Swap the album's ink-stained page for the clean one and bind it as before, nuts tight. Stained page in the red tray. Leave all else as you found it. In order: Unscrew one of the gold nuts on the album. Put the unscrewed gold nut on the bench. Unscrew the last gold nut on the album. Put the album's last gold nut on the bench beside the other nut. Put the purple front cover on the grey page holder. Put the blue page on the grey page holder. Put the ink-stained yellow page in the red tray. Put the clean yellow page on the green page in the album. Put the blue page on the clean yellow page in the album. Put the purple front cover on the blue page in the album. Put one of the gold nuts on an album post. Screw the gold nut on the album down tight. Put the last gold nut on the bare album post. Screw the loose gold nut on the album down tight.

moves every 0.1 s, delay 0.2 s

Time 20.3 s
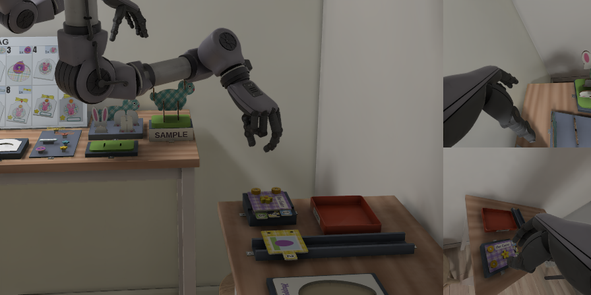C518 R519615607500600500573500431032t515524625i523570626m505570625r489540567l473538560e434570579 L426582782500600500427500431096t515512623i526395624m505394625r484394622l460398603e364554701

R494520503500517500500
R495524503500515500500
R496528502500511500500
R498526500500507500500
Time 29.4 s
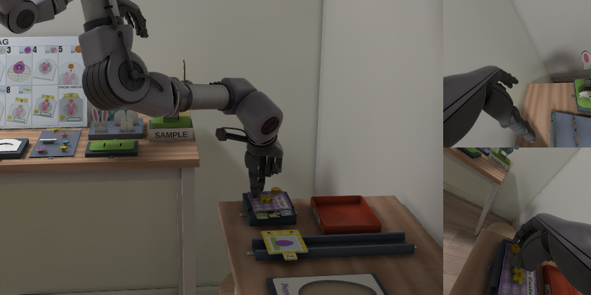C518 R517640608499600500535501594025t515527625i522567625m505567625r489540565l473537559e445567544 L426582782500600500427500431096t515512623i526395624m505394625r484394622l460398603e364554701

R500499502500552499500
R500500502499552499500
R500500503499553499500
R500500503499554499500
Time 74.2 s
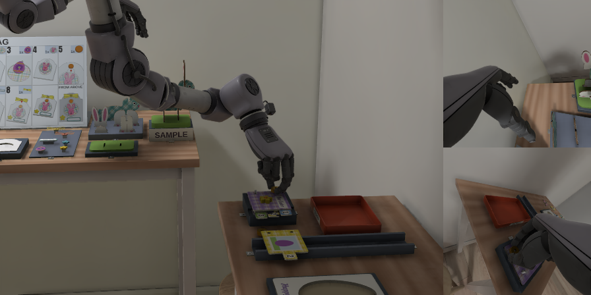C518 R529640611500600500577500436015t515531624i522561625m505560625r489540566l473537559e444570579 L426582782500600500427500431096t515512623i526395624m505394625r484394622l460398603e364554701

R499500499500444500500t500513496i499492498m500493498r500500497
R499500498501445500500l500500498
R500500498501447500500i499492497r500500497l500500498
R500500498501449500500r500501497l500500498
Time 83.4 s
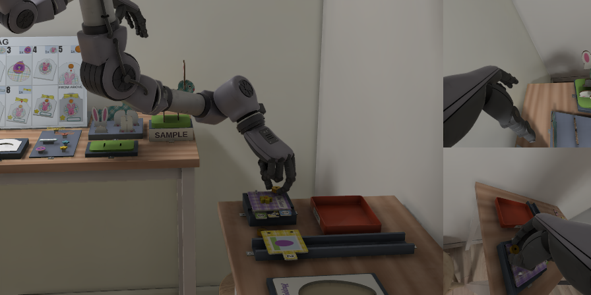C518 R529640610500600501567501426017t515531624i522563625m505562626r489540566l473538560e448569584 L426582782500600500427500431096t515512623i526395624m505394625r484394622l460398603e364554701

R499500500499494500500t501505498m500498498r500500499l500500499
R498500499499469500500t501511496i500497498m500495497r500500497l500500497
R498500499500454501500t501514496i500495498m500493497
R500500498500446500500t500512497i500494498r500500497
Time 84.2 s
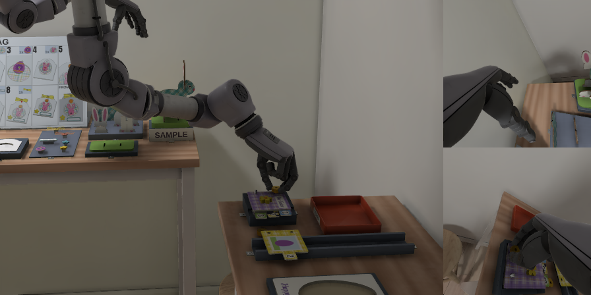C518 R529640610499600499600501497013t515533624i522561625m505561625r489540561l473538556e439571567 L426582782500600500427500431096t515512623i526395624m505394625r484394622l460398603e364554701

R501499498501447499500r500501497l500501498
R501500498501448500500
R501500498500449500500r500501498l500501498
R501499498500447500500
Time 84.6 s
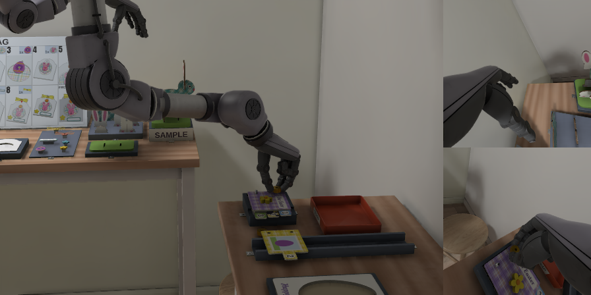C518 R529640610500600499573500568013t515533624i522561625m505561625r488541558l473539553e446569552 L426582782500600500427500431096t515512623i526395624m505394625r484394622l460398603e364554701

R501499498500446501500
R502499499500444501500r500501499l500501499
R502499499501443501500
R502499499501444502500
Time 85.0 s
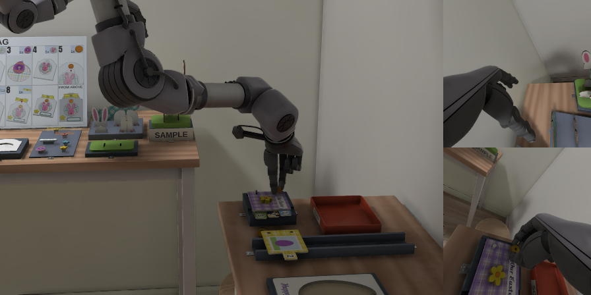C518 R529640610501600499502501600013t516533624i522562625m505561625r488542556l472539552e465564549 L426582782500600500427500431096t515512623i526395624m505394625r484394622l460398603e364554701

R502498500500443501500
R502498500500446501500
R501498500499453501500
R501498501499465501500
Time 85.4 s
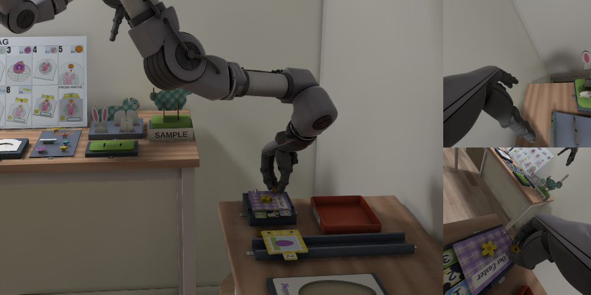C518 R530640609501600500429501570013t515534624i522561625m505561625r488542556l472540551e481559568 L426582782500600500427500431096t515512623i526395624m505394625r484394622l460398603e364554701

R500499501499479501500
hold
R500499500t499508498m500495498r500501500
Rt499506498i500496498
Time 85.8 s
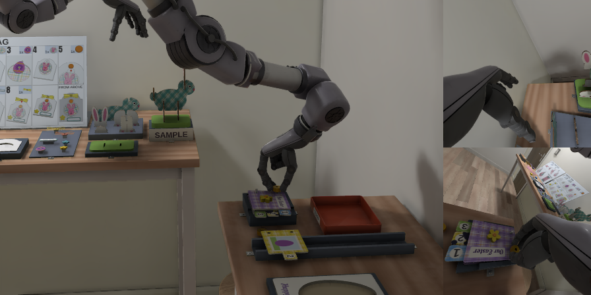C518 R530639610500600500409500542013t515534624i522561625m505561625r488542556l472540551e487554580 L426582782500600500427500431096t515512623i526395624m505394625r484394622l460398603e364554701

Ri500496499
Rt501507498m500496498
hold
R500499500
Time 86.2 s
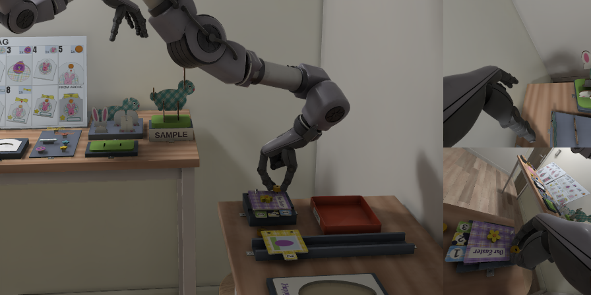C518 R530639610500600500409500542013t514533624i522561625m505561625r488543556l472540551e487554580 L426582782500600500427500431096t515512623i526395624m505394625r484394622l460398603e364554701

hold
R500497499
R500494500
R500491499500501500500
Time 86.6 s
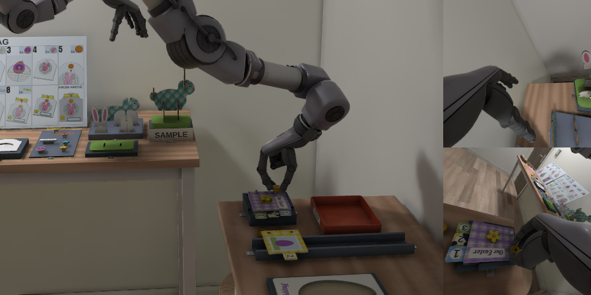C518 R530639610500600500409500542013t514533624i522561625m505561625r488543556l472540551e486555579 L426582782500600500427500431096t515512623i526395624m505394625r484394622l460398603e364554701

R500488499500503500500
R501489493500514500500
R502493487500528500500
R502496481500537500500
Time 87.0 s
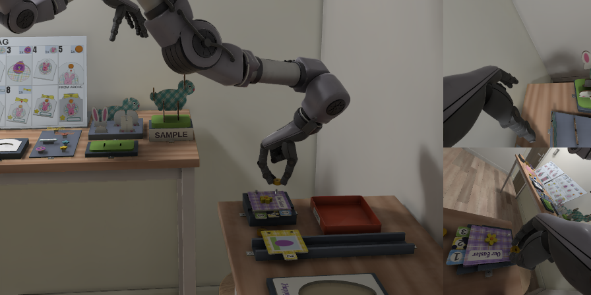C518 R530634609501600500414501550013t514533624i522561625m505561625r488543556l472540551e484557572 L426582782500600500427500431096t515512623i526395624m505394625r484394622l460398603e364554701

R503498480501541500500t502510497m500495498
R503500480501542500500t502511497i500495498m500494498
R503501480501542500500t502512497
R502500481501541500500i500494498m500493498
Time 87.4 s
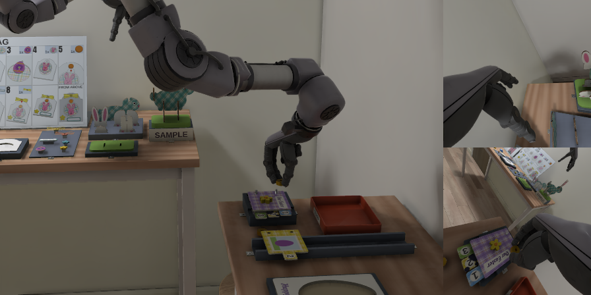C518 R531633601500600499455501589013t515533624i522561625m505561625r488543556l472540551e476559548 L426582782500600500427500431096t515512623i526395624m505394625r484394622l460398603e364554701

R502500481501541500500
R503501480501541499500
R503501480501542499500
R502500481500542499500
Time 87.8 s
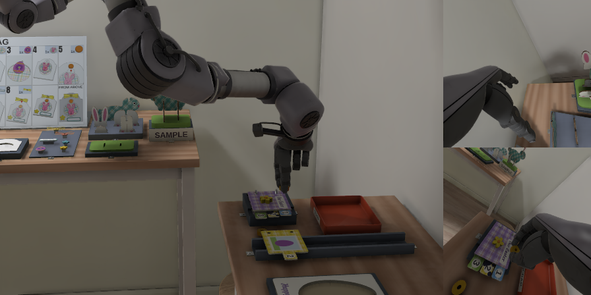C518 R532633593500600499513501599013t515533624i522561625m505561625r488543556l472540551e467556530 L426582782500600500427500431096t515512623i526395624m505394625r484394622l460398603e364554701

R502500481500542499500
R502500481500541499500
R503501481500541499500
R503501481500542499500
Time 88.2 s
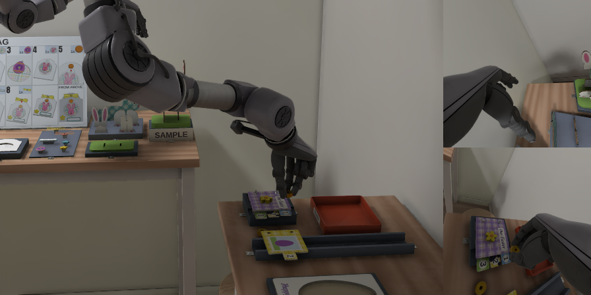C518 R533633584499600500568501574013t515533624i522561625m505561625r488543556l472540551e454556524 L426582782500600500427500431096t515512623i526395624m505394625r484394622l460398603e364554701

R502501481500542499500
R502506483499536499500
R502515488499526499500
R502522494499516499500
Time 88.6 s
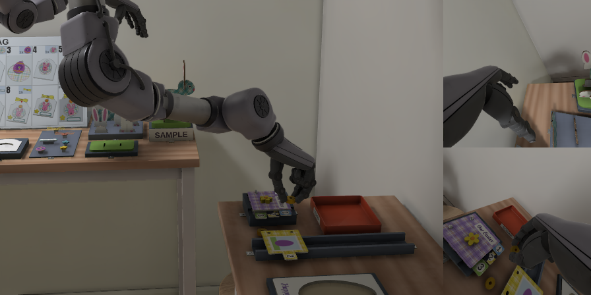C518 R534634577499600500597501524013t515533624i522561625m505561625r488543556l472540551e446560527 L426582781500600500427500431096t515512623i526395624m505394625r484394622l460398603e364554701

R500526497t501510497i500495499m500494498
R500524499t500508498i500496499m500495498
R500521499
R500515500500500500500
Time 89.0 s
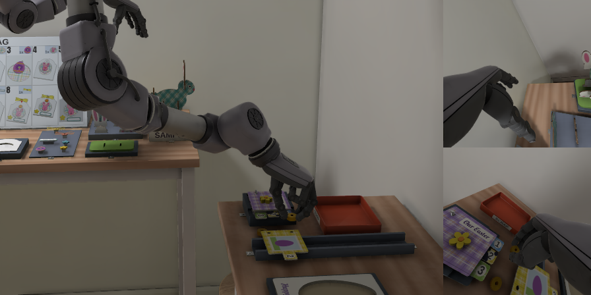C518 R534644575500600500599500510013t515533624i522561625m505561626r488543556l472540551e445564535 L426582782500600500427500431096t515512623i526395624m505394625r484394622l460398603e364554701

R500511500t501508498i500497499
R500506500t501504499i500499500m500498499
Rt501500500i500501500m500501500
Rt500499500
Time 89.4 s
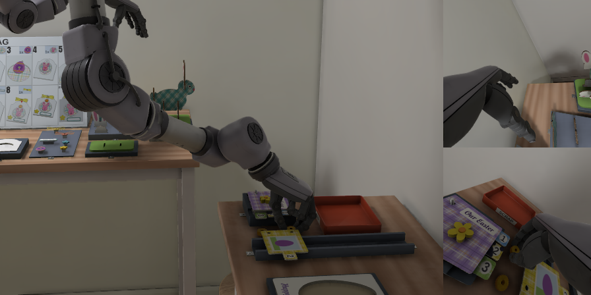C518 R535649575500600500599500510014t514532624i522561625m505561626r488543556l472540551e446565538 L426582782500600500427500431096t515512623i526395624m505394625r484394622l460398603e364554701

Ri500501500
R500500500t500499500m500501500
Rt500499500i500502500m500502500
Rt500495500i500505500m500506500r500499501l500500501
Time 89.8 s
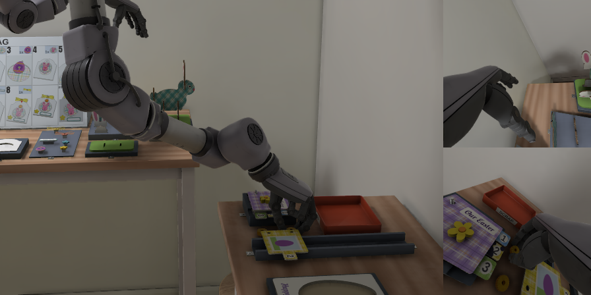C518 R534649575500600500599500510017t515531624i522562625m505562626r488543556l472540551e445565538 L426582782500600500427500431096t515512623i526395624m505394625r484394622l460398603e364554701

Rt500494500i501506500m500506500r500498505l500499504
Rr500497507l501498505
Rr500498507l501498506
Rr500499505
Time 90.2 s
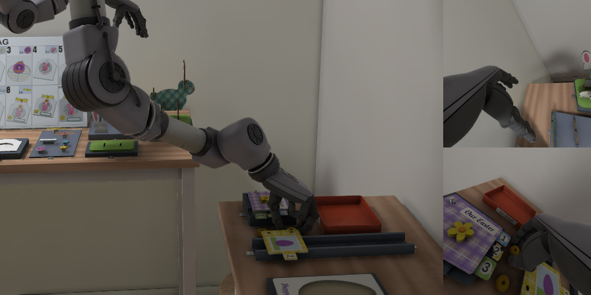C518 R534649575500600500599500510028t514525624i522568625m505569626r488541560l473539555e445565538 L426582782500600500427500431096t515512623i526395624m505394625r484394622l460398603e364554701

Rl500500503
Rr500500502
Rl500500501
hold
hold
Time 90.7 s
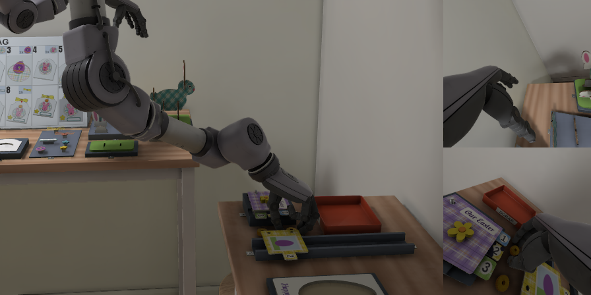C518 R534649575500600500599500510029t514525624i522569625m505569626r489540566l473538559e445565538 L426582782500600500427500431096t515512623i526395624m505394625r484394622l460398603e364554701

R500495500
R500489500
R500481500
R500475500
R499473501
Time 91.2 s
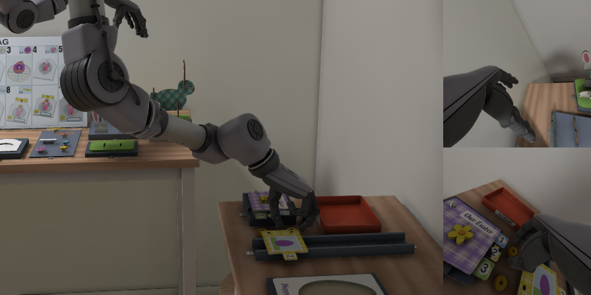C518 R534644575500600500599500510029t514525624i522569625m505569626r489540566l473538559e445564535 L426582782500600500427500431096t515512623i526395624m505394625r484394622l460398603e364554701

R498474504t501498500i500502500m500502499
R493480515500499500500
R488487526500498500500
R482494536500497500500
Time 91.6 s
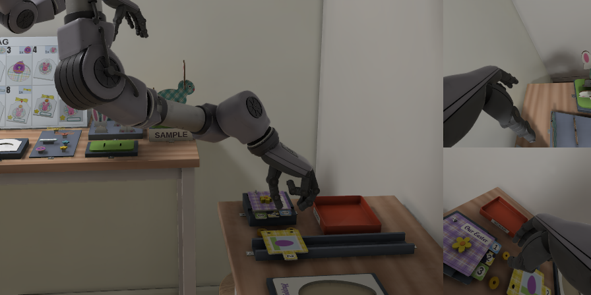C518 R533634577500600500599500511032t515523624i523570625m505570625r489540566l473538559e444562531 L426582781500600500427500431096t515512623i526395624m505394625r484394622l460398603e364554701

R480499540500496500500
R482503537500497500500
R486506530500497500500
R492509517
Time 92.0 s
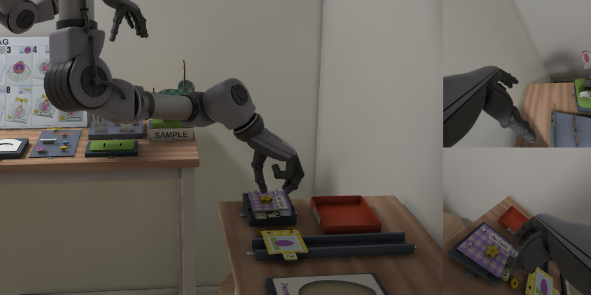C518 R525633593500600500599500515033t515523624i523571625m505571625r489540566l473538559e435567544 L426582782500600500427500431096t515512623i526395624m505394625r484394622l460398603e364554701

R496510507
R499507501
hold
hold
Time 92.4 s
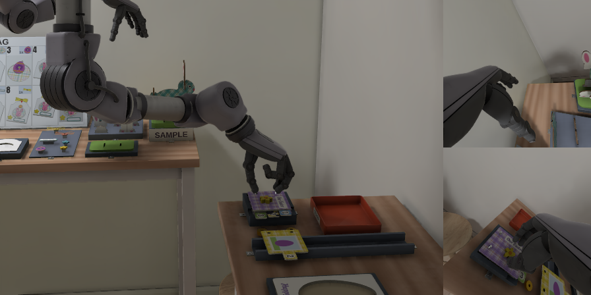C518 R523636598500600499599500517033t515523624i523571625m505571625r489540566l473538559e433569549 L426582782500600500427500431096t515512623i526395624m505394625r484394622l460398603e364554701

hold
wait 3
R500504500501501500500
R500509501
R500511501500501500500
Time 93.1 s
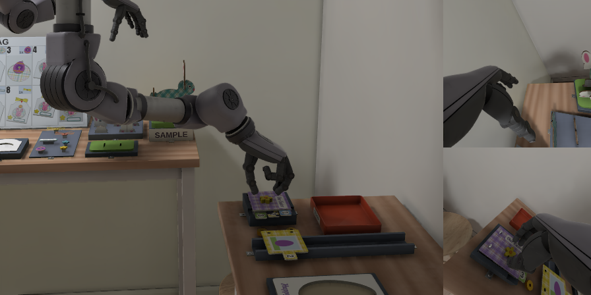C518 R523637598500600500599500517033t515523624i523571625m505571625r489540566l473538559e433569549 L426582782500600500427500431096t515512623i526395624m505394625r484394622l460398603e364554701

R500510500
R500506500
R500502500
R500501500
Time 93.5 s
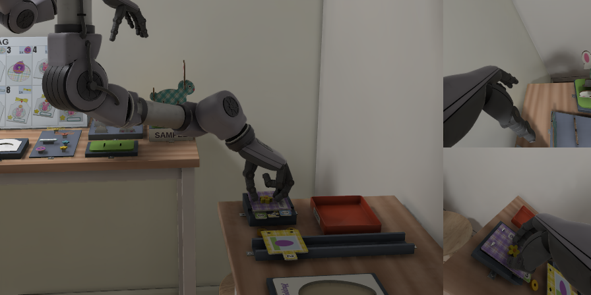C518 R523641598500600500599500516033t515522624i523571625m505571625r489540566l473538559e434569550 L426582782500600500427500431096t515512623i526395624m505394625r484394622l460398603e364554701

Rt500502500i500499500m500499500
Rt500506500i500496500m500496500
Rt500509500i499493500m500492500
Rt500512500i499490500m500490500
Rt500504499i500497500m500498500
Rt500506498i500498499m500499499r500500498l500500499
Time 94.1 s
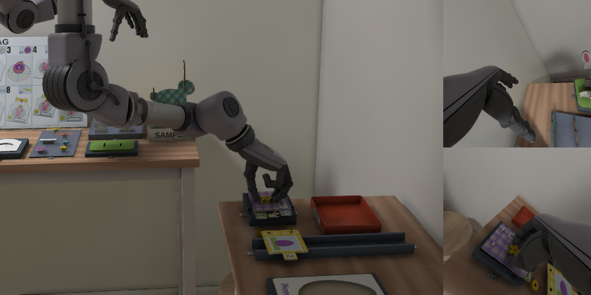C518 R523641598500600500599500516020t515529625i522564625m505564625r489540566l473538559e434569550 L426582782500600500427500431096t515512623i526395624m505394625r484394622l460398603e364554701

Rt501506498m500499499r500500497l500500497
hold
Ri500498500m500498500r500500497
Rr500500497l500500498
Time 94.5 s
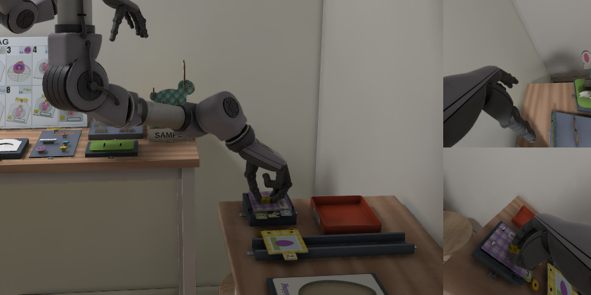C518 R523641598500600500599500516018t515531624i522563625m505563625r489540563l473538557e434569550 L426582782500600500427500431096t515512623i526395624m505394625r484394622l460398603e364554701

Rl500500498
Ri500497499m500498499r500501497l500500498
R500498500t500505499l500501498
R500495500500499500500
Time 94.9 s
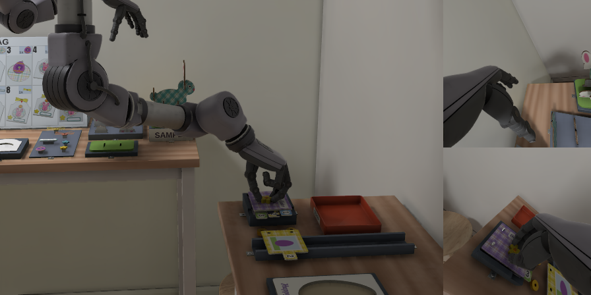C518 R523641598500600500599500516017t515531624i522563625m505563625r489540560l473538555e434569550 L426582782500600500427500431096t515512623i526395624m505394625r484394622l460398603e364554701

R500492500i500498500r500501499
R500491500500499500500t501504499
R500491500
R500492500i500497499r500500501
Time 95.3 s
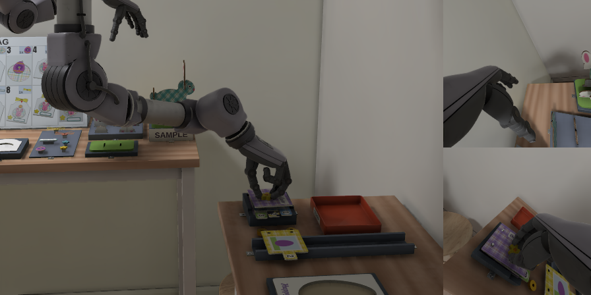C518 R523638598500600500599500517017t515531624i522563625m505562625r488542558l473539553e434569549 L426582782500600500427500431096t515512623i526395624m505394625r484394622l460398603e364554701

R500495500
hold
hold
hold
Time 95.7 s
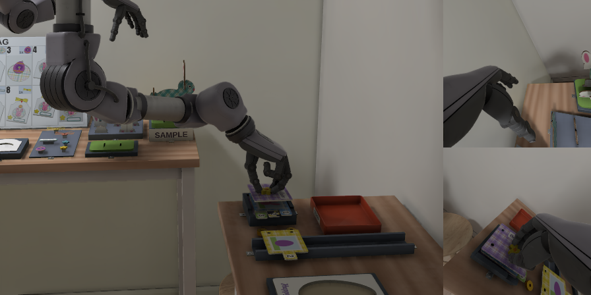C518 R523636598500600500599500517017t515531624i522563625m505562624r488542559l473539553e433569549 L426582782500600500427500431096t515512623i526395624m505394625r484394622l460398603e364554701

R503496498
R508493494
R518494486
R529498478501500500500
R537499473501501500500
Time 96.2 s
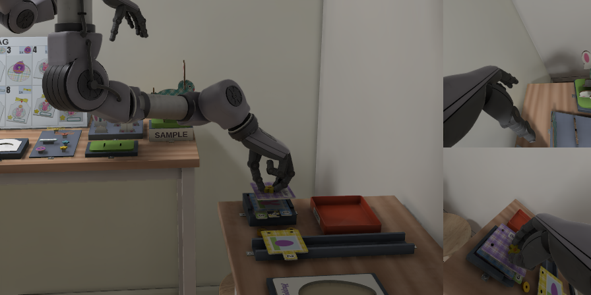C518 R527634595500600500599500517017t515531624i522563625m505562624r488542559l473539553e437568545 L426582782500600500427500431096t515512623i526395624m505394625r484394622l460398603e364554701

R541500469501501500500
R542500469t500505499i500497499
R542500468r500500499
R541499469501501499500
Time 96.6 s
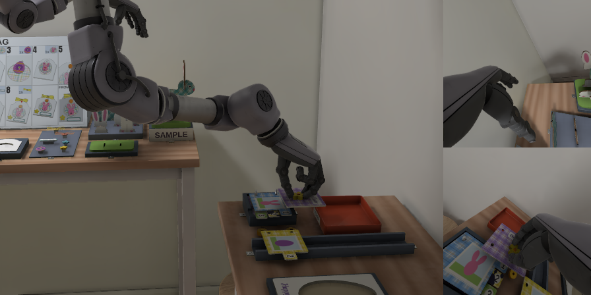C518 R544634583500600502599500516017t515531624i522563625m505562624r488542559l473539553e452563537 L426582782500600500427500431096t515512623i526395624m505394625r484394622l460398603e364554701

R540499469l500501499
R541500469501501500500
R541500469501500500500
R540499470501500499500
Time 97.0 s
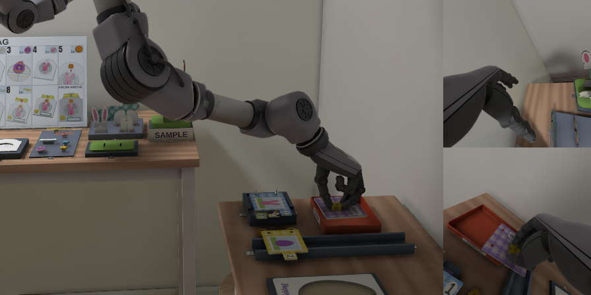C518 R561634569500600503599500515016t515531624i522563625m505562624r488542558l472539553e466558534 L426582781500600500427500431096t515512623i526395624m505394625r484394622l460398603e364554701

R536501472
R526508480
R516515489
R506519496
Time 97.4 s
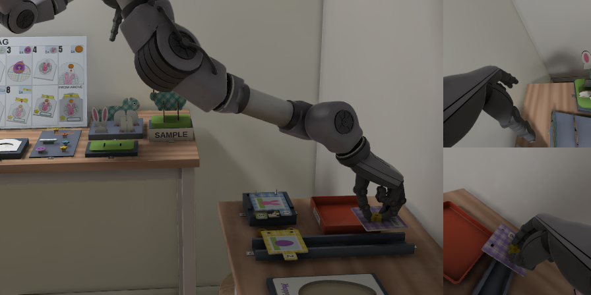C518 R577635558500600505599499516016t515531624i522563625m505562624r488542558l472540552e479554539 L426582781500600500427500431096t515512623i526395624m505394625r484394622l460398603e364554701

R501517499
R500513499
R500509500
R500504501500501500500
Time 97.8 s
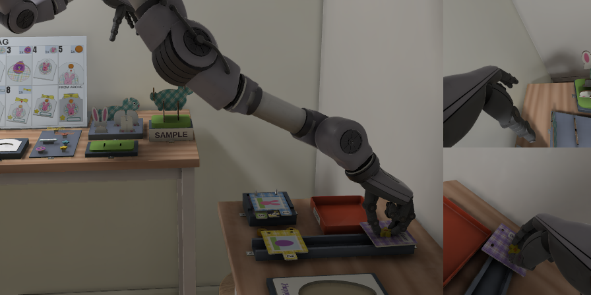C518 R578642556501600505599499515016t515531624i522563625m505562624r488542558l472540552e484554547 L426582782500600500427500431096t515512623i526395624m505394625r484394622l460398603e364554701

hold
hold
R500500500t501503499m500499500
Rt500501500i500499500
